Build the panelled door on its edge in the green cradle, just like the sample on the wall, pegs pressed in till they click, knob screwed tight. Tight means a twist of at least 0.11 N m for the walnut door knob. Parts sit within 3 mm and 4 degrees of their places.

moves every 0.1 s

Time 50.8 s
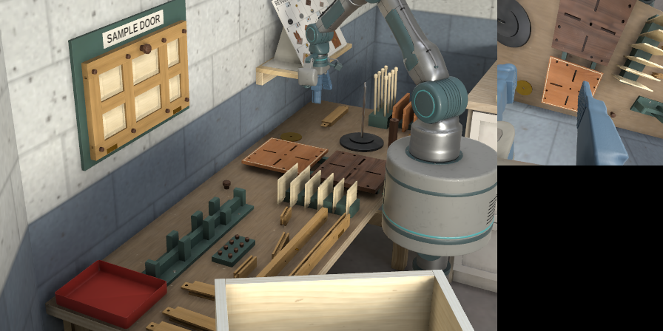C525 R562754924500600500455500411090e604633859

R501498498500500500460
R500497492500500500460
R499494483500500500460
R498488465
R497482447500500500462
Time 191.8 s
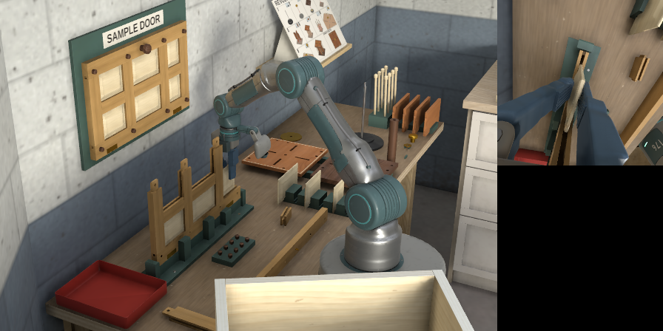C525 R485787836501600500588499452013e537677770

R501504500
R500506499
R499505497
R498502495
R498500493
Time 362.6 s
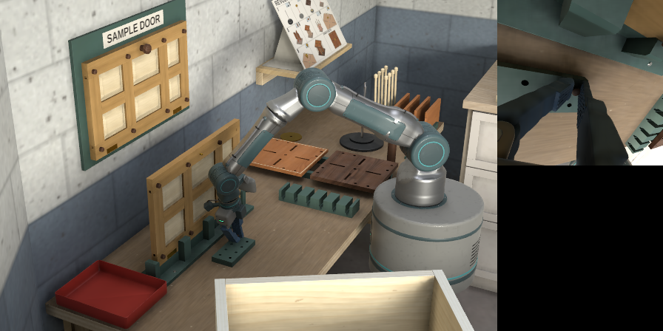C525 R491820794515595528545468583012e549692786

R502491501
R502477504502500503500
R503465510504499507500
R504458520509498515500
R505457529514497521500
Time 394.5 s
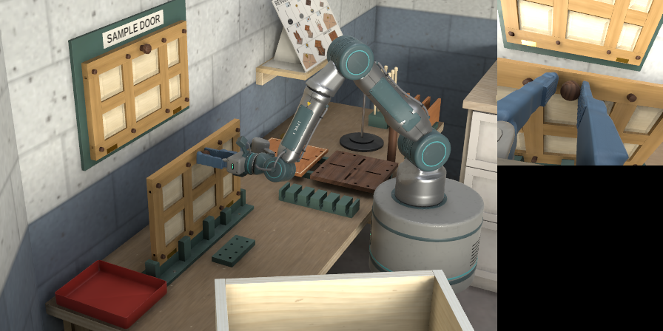C525 R466747796413502549549512586038e572666781

R501490499553500472500
R500491497553500472500
R499492496553500472500
R498493495553499472500
R498494494553499472500
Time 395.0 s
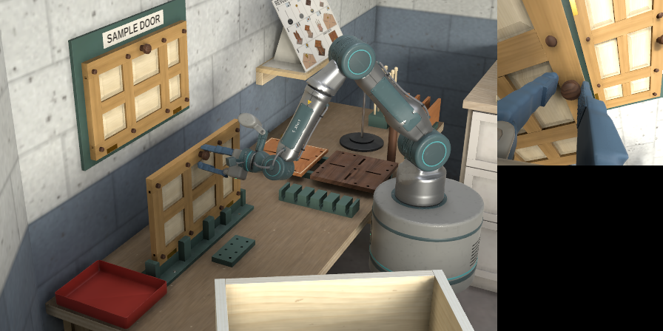C525 R465743795413500550523411540038e573666780

R498495494553499472500
R498497493553499472500
R497499494553499472500
R498501494553499472500
R499503495550500474484
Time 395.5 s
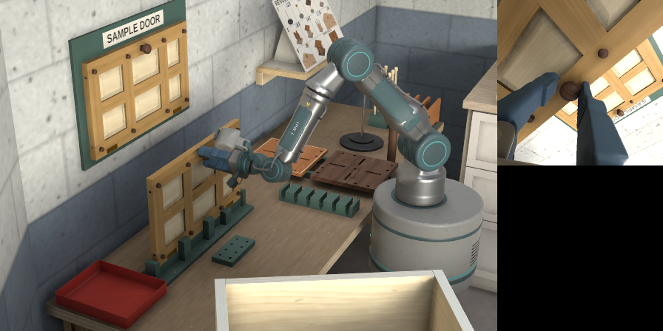C525 R463743791412498548473419448038e572667779

R500502497531500484500
R501501500511500494500
hold
R502498501496499502500
R503497503478500512500
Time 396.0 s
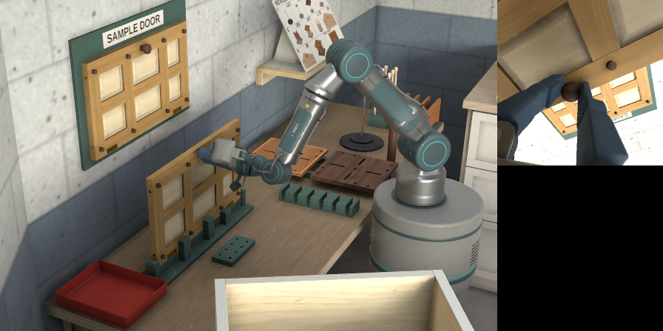C525 R463744791412498547468429437028e572668778

R504495505458500522493
R505496507448500527504
R505497507447501528500
R505499507447501528500
R504501507447501528500
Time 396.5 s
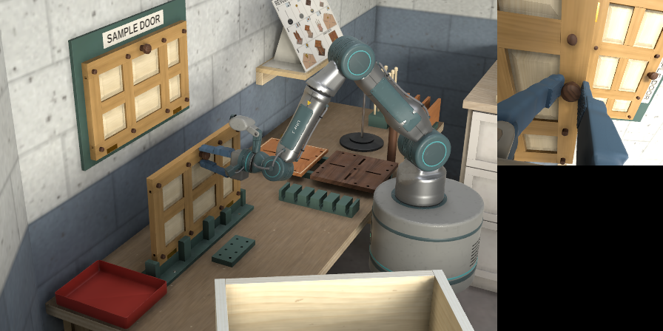C525 R464742794413499549515404524028e573666780

R504503507447501528500
R504505506446501528500
R503506505446500528500
R503507503447500527500
R502507501447500527500
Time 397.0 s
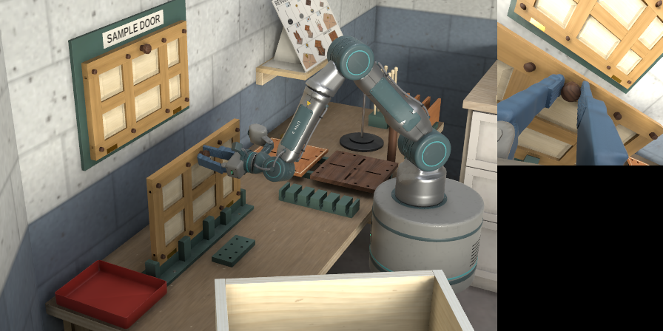C525 R466745796413500550549482585028e572666780

R501508500447500527500
R500507498446500528500
R500507497446500528500
R499506495447500527500
R498504495447499527500
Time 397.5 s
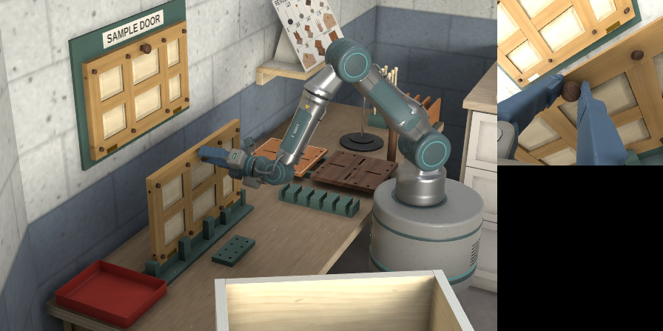C525 R465749795413502548530580551028e571668780

R498503494447499528500
R498501494447500528500
R498499493447500528500
R498497494447500528500
R498495495447500528500
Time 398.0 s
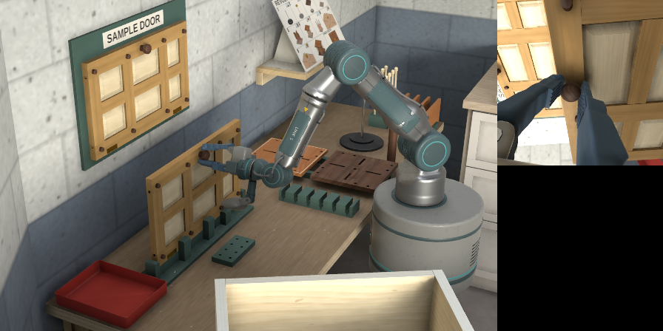C525 R463749792412502547480589459028e570669778

R498494495447500529500
R499492496447500529500
R500491497447500529500
R501491499447500529500
R501491500451500528500
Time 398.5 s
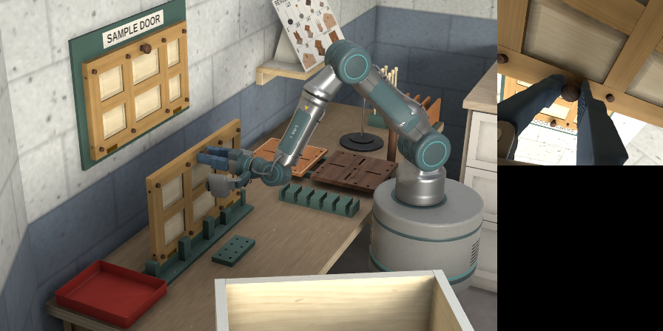C525 R462746790411500546454499411028e571668778

R501493500469500518500
hold
hold
hold
R501498500500500501510
R501497499
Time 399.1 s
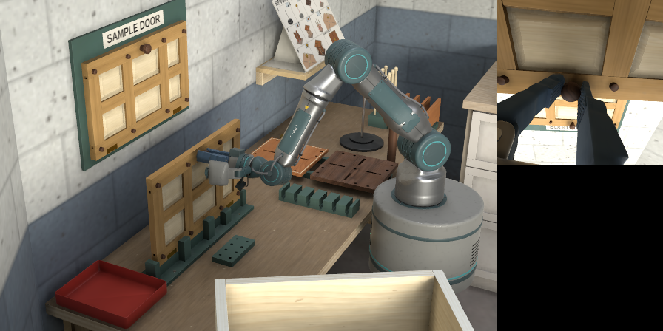C525 R462745790411499546455478413028e571668778

hold
R501499500504500498500
R501502501520500489500
R502505501538500479500
R502506502548500475500
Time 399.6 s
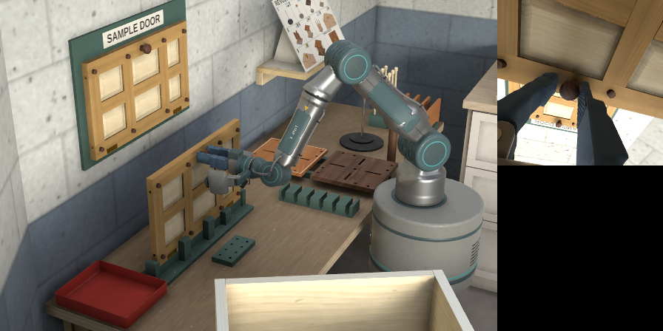C525 R462746790411500546454510412038e571669778

R503506502549500474500
R503506504549500473500
R504504505549500473500
R505502507549500474500
R505501507549500474500
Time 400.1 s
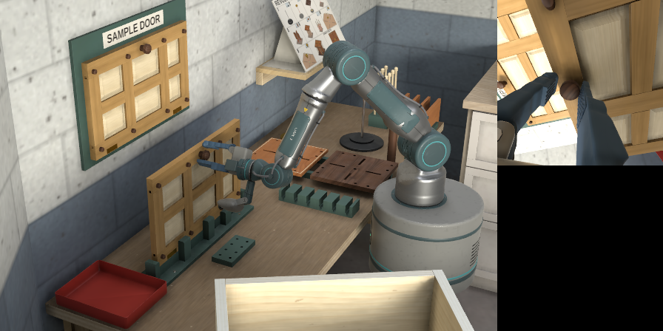C525 R463750791411501546481590462038e570669778

R505500507549500474500
R505499507549500474500
R505497507548500474500
R505495507548500474500
R504494506549500474500
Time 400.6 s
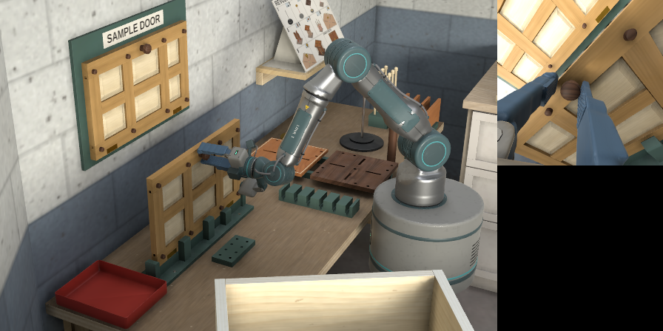C525 R465749795412503547528583547038e571668780

R504493505549500474500
R503492503549500474500
R502491502549500474500
R501491501549500474500
R501491500549500474500
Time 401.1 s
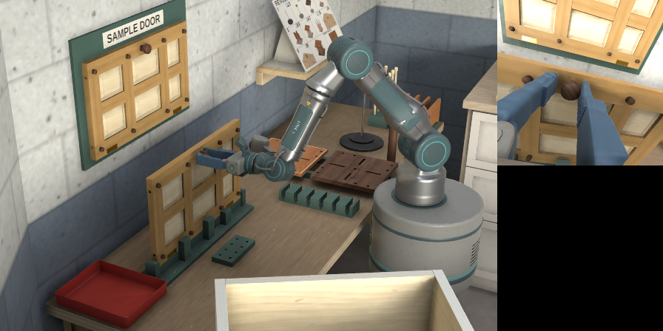C525 R466746797413502550549496587038e573666781

R501491498549499474500
R500491497546499476484
R500494498529500485500
R500498499511500495500
R501500500
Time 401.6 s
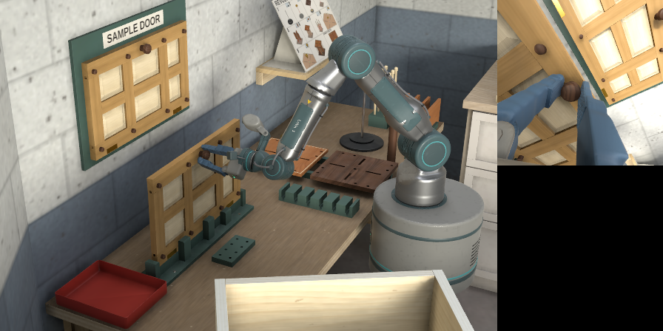C525 R465743796414500550537432563027e573666780

R501501500496499502500
R502502501479499511500
R503505502461500521494
R503506502452500525500
R502506501451499526500
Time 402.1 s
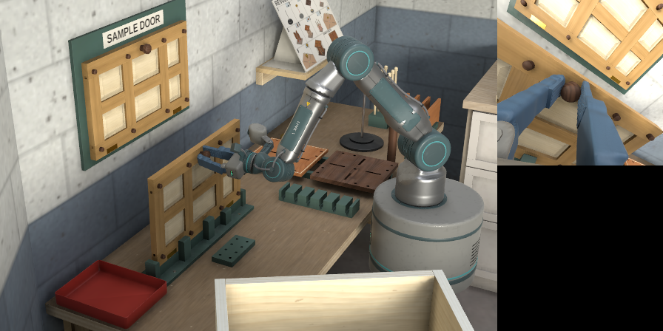C525 R466745796414501550549478584027e572667780

R501506500451499526500
R500506499450499526500
R500505497450499526500
R500504496451500526500
R499503495451500526500
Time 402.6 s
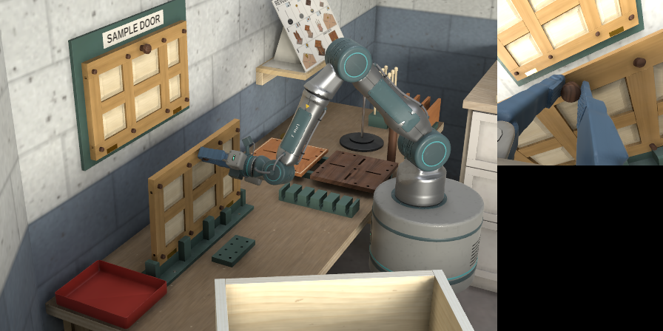C525 R465749795413502549535573559026e571668780

R498501495451499526500
R498500495451499526500
R498498495451500526500
R498497495451500526500
R499495495451500527500
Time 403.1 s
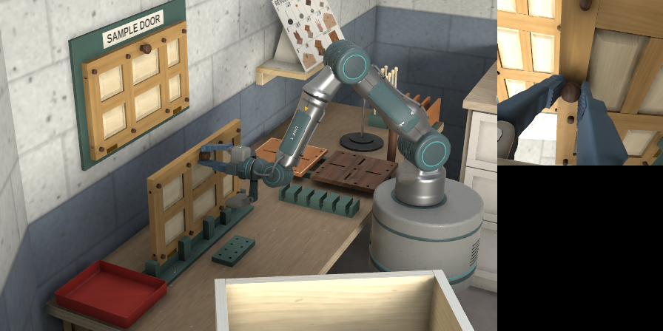C525 R463750792411502546490597476026e570669779

R499494496450501527500
R499493496450501527500
R499492497450500527500
R501492499451500527500
R501492500450501527500
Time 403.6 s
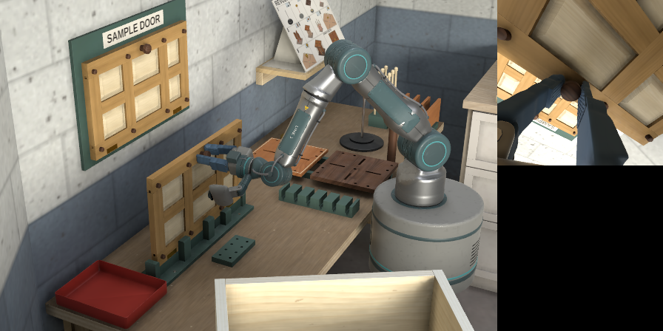C525 R462747790411501545457529414027e571668778

R501493501453502526500
R502495501470501517500
R503497500488501507500
R502498500
hold
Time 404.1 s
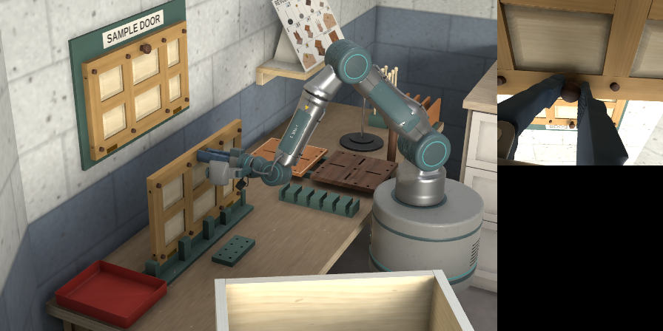C525 R462745790411498546456478413026e571668778

R502499501500501500512
hold
hold
hold
hold
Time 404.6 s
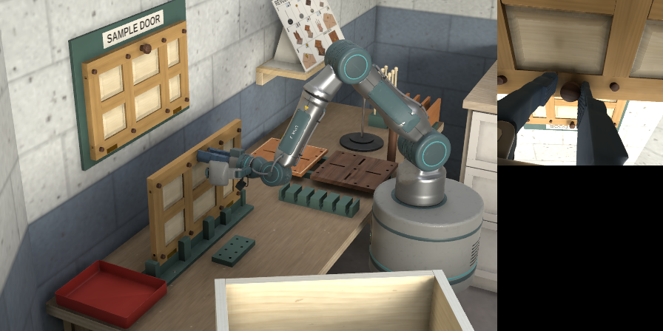C525 R462745790411498546455478413038e571669778

hold
R502498500
R508498496
R515498491
R526498486
R533496484500500500540
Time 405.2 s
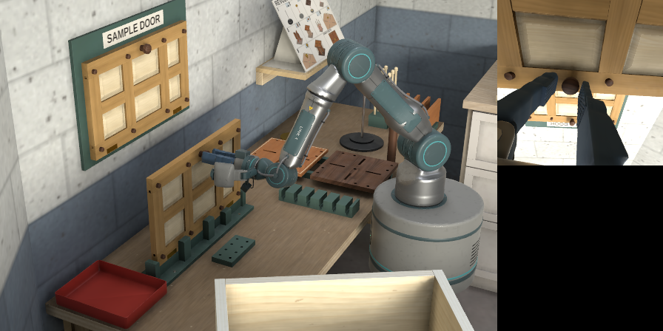C525 R468745787411499546455478413038e574667776

R535487483500500500540
R532476484500500500540
R528469486500501500540
R525468488499501500533
R518475492
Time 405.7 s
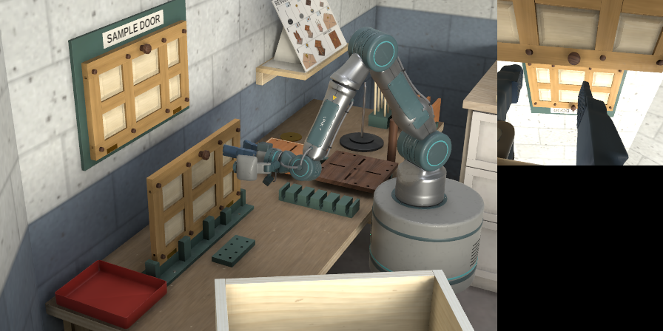C525 R484734778412499547455478414090e588657775

R511484495
R505492498
hold
hold
hold
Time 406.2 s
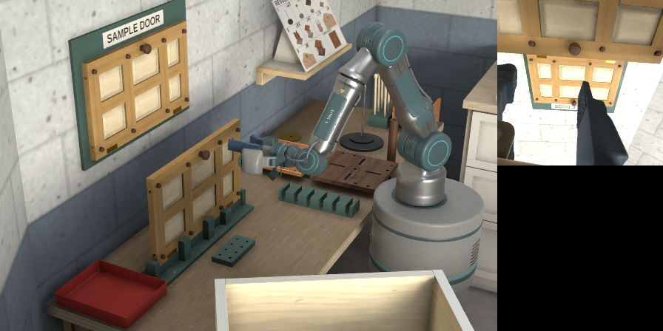C525 R486730777412499547455478414090e592655775

hold
hold
hold
hold
hold
